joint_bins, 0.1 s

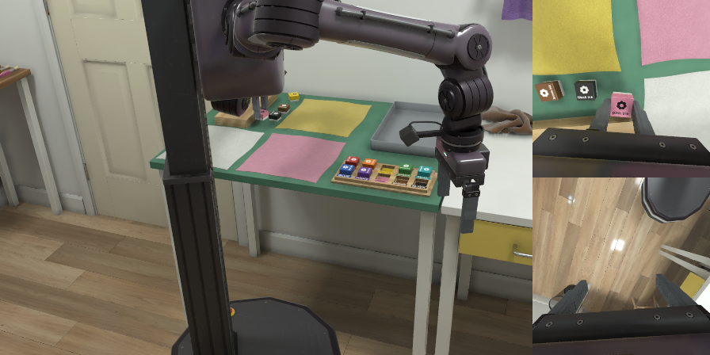R joints -10 111 -4 106 -70 16 110, 385 -478 265, 0 0 -100, 0 100 0, 110. L joints -14 -8 63 109 61 -100 18, 95 515 52, 0 1 -100, -62 -79 0, 32. Torso joints 793. Base. Camera 32 -1375 862, 3 87 -49, 99 -7 -7

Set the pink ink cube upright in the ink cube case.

128 128 128 128 128 128 128 255 122 127 118 135 125 125 132 65 128 128 128 128
